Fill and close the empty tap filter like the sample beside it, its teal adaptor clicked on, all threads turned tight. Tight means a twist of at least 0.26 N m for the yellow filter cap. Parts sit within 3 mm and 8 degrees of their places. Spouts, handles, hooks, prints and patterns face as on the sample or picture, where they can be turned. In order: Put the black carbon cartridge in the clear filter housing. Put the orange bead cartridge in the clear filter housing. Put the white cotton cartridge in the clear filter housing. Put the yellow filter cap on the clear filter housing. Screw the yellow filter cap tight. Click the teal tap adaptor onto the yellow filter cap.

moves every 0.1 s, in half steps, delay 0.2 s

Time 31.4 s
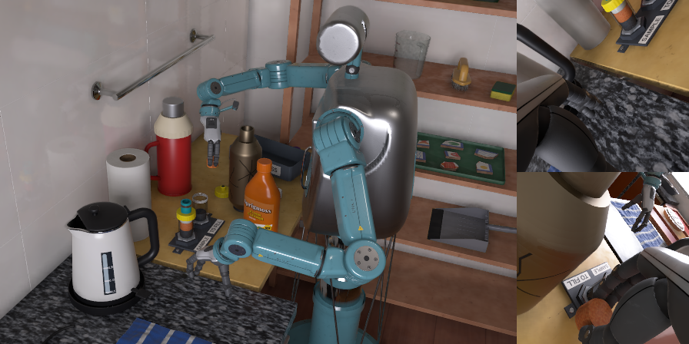C529 R474722663500600500507500400032t515523624i521569625m504570625e526671732 L482744540500600500577500436096t515512623i521394624m504394625e569705515

R476506401498476501500t500512497i499493498e456502398
R480512414498476501500t501513497i499492498m501494498
R485524442500482500500t501514497
R493536469500488500500i500492498
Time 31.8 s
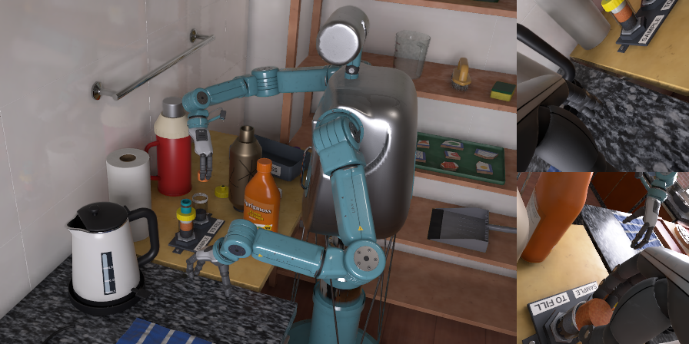C529 R469722640500600500522500402031t515523624i521569625m504569625e515671712 L482744540500600500577500436096t515512623i521394624m504394625e569705515

R497536488501492502500
R499528498t500510498i500495499m500495499
R500516500
hold
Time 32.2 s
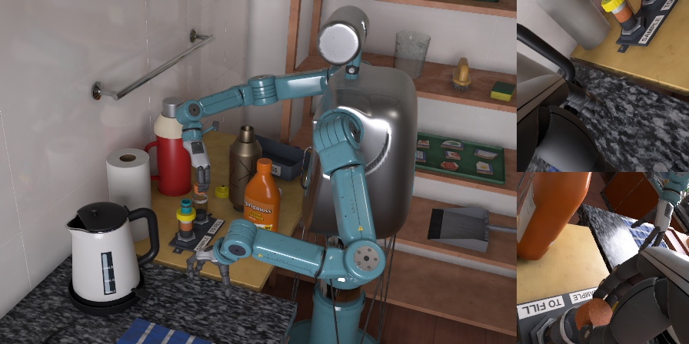C529 R468729634500600500530500405031t515523624i521569625m504570625e512674699 L482744540500600500577500436096t515512623i521394624m504394625e569705515

hold
R498504501
R498506501
R500508500
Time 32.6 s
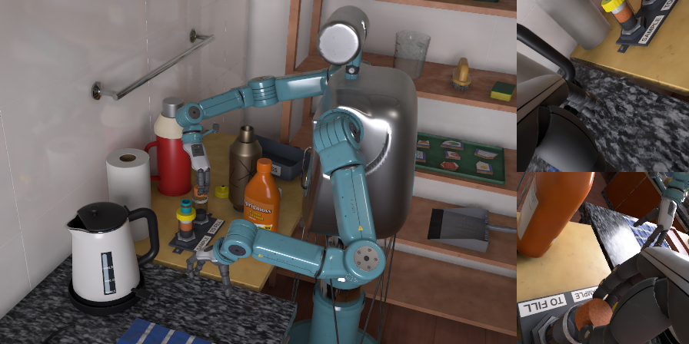C529 R468730634500600500530500405031t515523624i521569625m504570625e513675699 L482744540500600500577500436096t515512623i521394624m504394625e569705515

R500510500
R500512500
R500512500
R500512500
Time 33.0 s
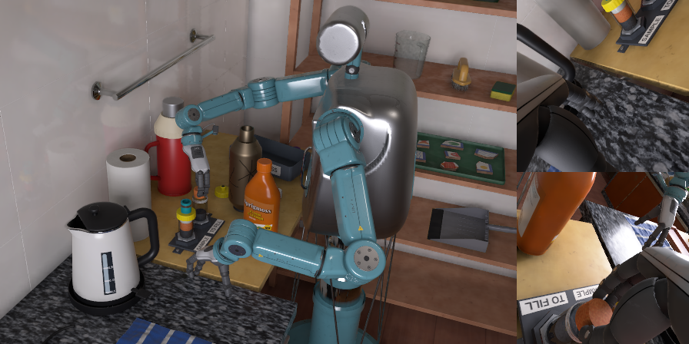C529 R468732634500600500530500405031t515523624i521569625m504570625e513676698 L482744540500600500577500436096t515512623i521394624m504394625e569705515

R500510500
R500508500
R500506500
R500504500
